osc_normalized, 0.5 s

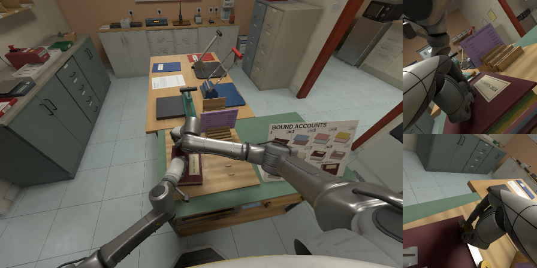R 658 20 942, 0 1 -100, 82 57 0, 10, tips 16 33 134, 17 70 136, 7 49 68, -11 47 60. L 535 -4 929, 53 -24 -81, -74 33 -58, 0, tips 22 -48 87, 19 -50 134, 7 -47 80, -11 -43 71. Base. Head -10 48. Camera 131 -12 1603, 66 -12 -74, -17 -98 0

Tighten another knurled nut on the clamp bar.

[0.000, 0.000, 0.000, 0.000, 0.000, 0.000, 0.64, -0.008, -0.040, 0.000, -0.001, 0.052, -0.004, 0.000, 0.000, 0.023, 0.000, -0.010, 0.019, 0.000, -0.002, 0.000, 0.000, 0.000, 0.000, 1.00, 0.000, 0.000, 0.000, 0.005, 0.014, -0.011, 0.000, 0.000, 0.000, 0.000, 0.000, 0.000, 0.000, 0.000, 0.000, 0.000, 0.000]
